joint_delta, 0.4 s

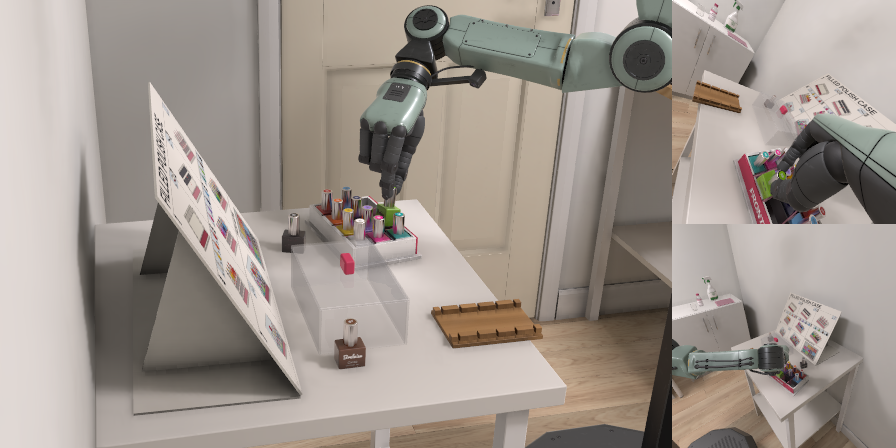R joints 39 0 94 48 -92 -86, 471 -104 93, 13 14 -98, 63 75 19, 4, tips 19 40 149, 21 72 150, 8 54 76, -13 52 67. Torso joints 798. Base. Camera 865 1152 632, -22 -88 -42, -97 23 2

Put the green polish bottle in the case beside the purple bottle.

R427507513396520567496t501508498i501492498m500499501r500500500 B500500500
